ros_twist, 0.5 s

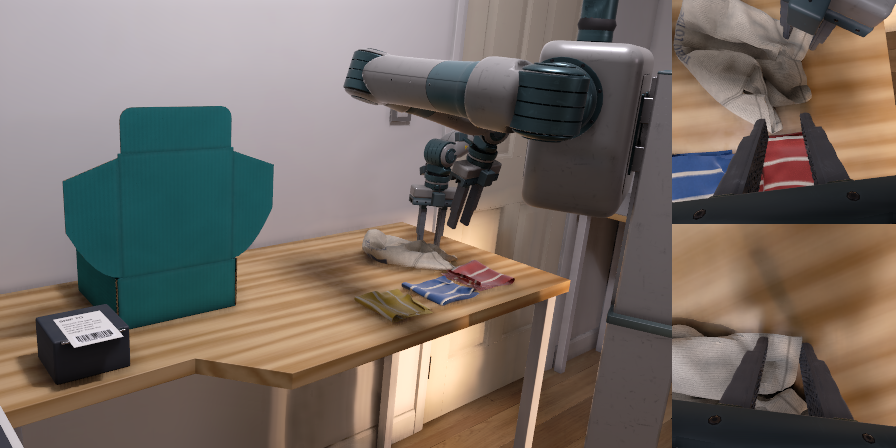R 448 -337 14, 3 2 -100, -81 -59 -4, 37. L 338 -238 126, 24 -14 -96, -38 -92 4, 38. Base. Camera -129 1293 547, 45 -85 -27, -87 -48 6

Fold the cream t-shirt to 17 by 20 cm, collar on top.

right_twist: {linear: {x: 0.006, y: 0.003, z: 0.000}, angular: {x: 0.00, y: 0.00, z: 0.00}}
right_gripper: {position: 0.026}
left_twist: {linear: {x: 0.000, y: -0.001, z: 0.000}, angular: {x: 0.00, y: 0.00, z: 0.00}}
left_gripper: {position: 0.038}
cmd_vel: {linear: {x: 0.000, y: 0.000}, angular: {z: 0.000}}
